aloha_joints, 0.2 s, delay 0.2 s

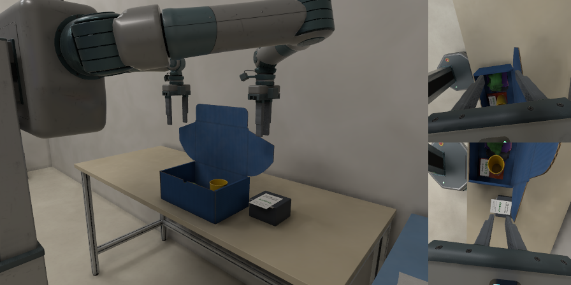R joints 102 41 -108 98 98 -79 -35, 630 -249 334, -1 0 -100, 100 -1 -1, 29. L joints 90 40 -90 102 90 -90 -28, 613 209 328, 0 0 -100, 100 1 0, 80. Torso joints 875. Base. Camera -210 -812 528, 70 67 -23, 69 -72 0
[1.572, 0.698, -1.576, 1.773, 1.571, -1.564, -0.486, 0.63, 1.785, 0.722, -1.884, 1.707, 1.713, -1.386, -0.618, 0.22, 0.875, 0.000, 0.000, 0.000]

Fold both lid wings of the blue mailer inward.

[1.575, 0.662, -1.566, 1.576, 1.568, -1.580, -0.647, 0.58, 1.758, 0.630, -1.864, 1.535, 1.730, -1.399, -0.702, 0.22, 0.876, 0.000, 0.000, 0.000]
